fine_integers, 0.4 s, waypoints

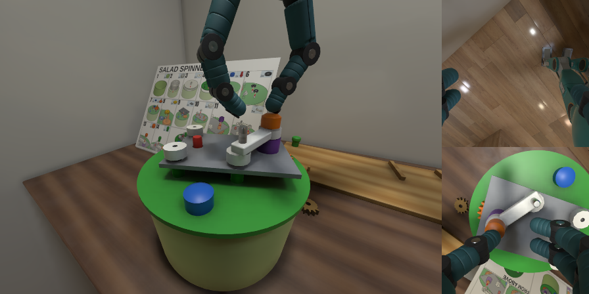R 341 -113 198, -1 1 -100, 8 100 1, 29, tips 0 -23 145, 12 22 146, -12 22 146. L 233 420 302, 1 0 -100, -1 -100 0, 112, tips 0 65 146, 12 -64 147, -12 -64 147. Base. Head -18 24. Camera 196 -28 215, 87 -28 -41, -31 -95 0
34065,-11333,19817,-1183,-31338,-115,2867,0,-2344,14513,1151,2242,14635,-1152,2225,14628,23349,41974,30157,-31375,126,-209,11240,0,6548,14580,1151,-6392,14695,-1152,-6411,14678,0,0,0,-3158,4208

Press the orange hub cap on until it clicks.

34064,-11377,18695,-1198,-31352,-138,2882,0,-2295,14509,1152,2199,14626,-1151,2236,14622,23412,41842,30277,-31375,127,-219,11241,0,6639,14597,1151,-6432,14710,-1152,-6451,14692,-5,3,-3,-3148,4208
